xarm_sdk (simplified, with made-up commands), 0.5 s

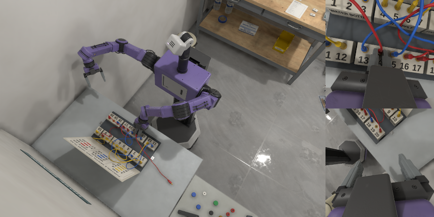R 389 -458 1119, 25 44 -86, 88 -48 1, 94. L 468 -60 909, 57 2 -82, 4 -100 0, 12. Base. Camera 829 405 2477, -36 -25 -90, -59 81 1
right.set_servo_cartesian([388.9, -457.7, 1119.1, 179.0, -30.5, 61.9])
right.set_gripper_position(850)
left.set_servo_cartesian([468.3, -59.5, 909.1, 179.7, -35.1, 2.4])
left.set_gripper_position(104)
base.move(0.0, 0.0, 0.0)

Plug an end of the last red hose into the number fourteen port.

right.set_servo_cartesian([391.7, -457.8, 1118.0, 179.2, -30.5, 61.8])
left.set_servo_cartesian([469.6, -58.9, 900.3, 179.8, -33.6, 2.4])
left.set_gripper_position(0)
